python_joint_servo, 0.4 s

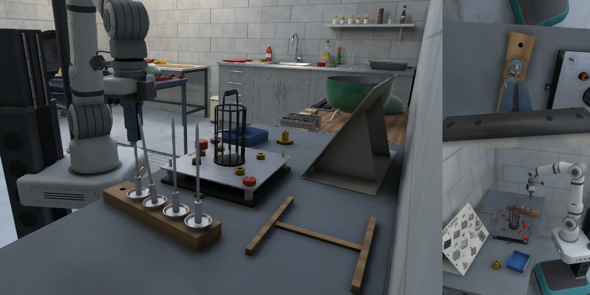R joints 50 3 113 0 64 -34, 319 -311 162, 0 0 -100, 28 96 0, 5. Torso joints 377. Base. Camera 565 -950 356, -9 94 -31, 99 10 1
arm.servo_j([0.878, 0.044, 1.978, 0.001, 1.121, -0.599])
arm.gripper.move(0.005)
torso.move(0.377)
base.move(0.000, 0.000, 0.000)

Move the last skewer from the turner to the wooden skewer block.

arm.servo_j([0.878, 0.045, 1.978, 0.001, 1.119, -0.599])
arm.gripper.move(0.022)
